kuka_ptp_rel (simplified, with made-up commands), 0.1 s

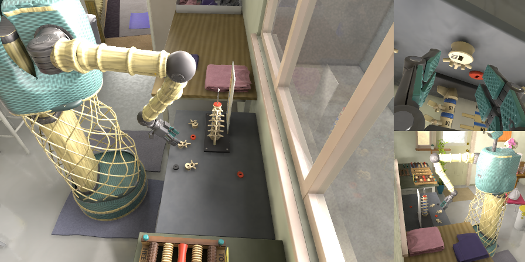R joints 94 21 15 127 3 72 -23, 529 -223 74, 64 -5 -77, 8 100 0, 61. Torso joints 811. Base. Camera 462 -1223 1171, 13 68 -72, 98 -19 0

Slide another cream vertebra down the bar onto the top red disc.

PTP_REL {A1 -0.25, A2 -0.09, A3 0.05, A4 -0.72, A5 -0.01, A6 -0.49, A7 0.03}
